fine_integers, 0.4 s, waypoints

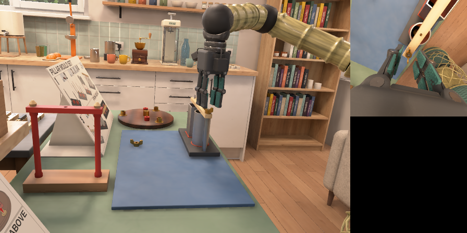R 702 18 191, 0 0 -100, -85 -53 0, 36. Camera 692 850 378, 13 -95 -28, -99 -15 7
70204,1795,19124,-27458,15193,-38,3599

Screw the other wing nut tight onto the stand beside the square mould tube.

76541,1532,20007,-28981,12173,-34,3598
